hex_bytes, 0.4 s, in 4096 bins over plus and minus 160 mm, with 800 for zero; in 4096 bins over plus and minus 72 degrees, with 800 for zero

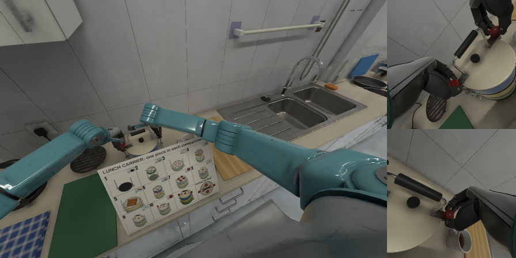R -177 499 476, 0 100 0, -14 0 99, 18, tips 9 30 123, 25 60 125, 6 64 125. L -333 500 391, -1 100 -1, 22 0 -97, 18, tips 23 -32 124, 24 -65 125, 5 -63 124. Base. Head -26 45. Camera 684, 0 70 71, 100 0 0

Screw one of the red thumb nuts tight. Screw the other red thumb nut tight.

7F98057FD805807914F7B8228077FC8008008008008008008017FE80080A804A32F9F7C78027FD7FD80D7FE800800800800800800800800
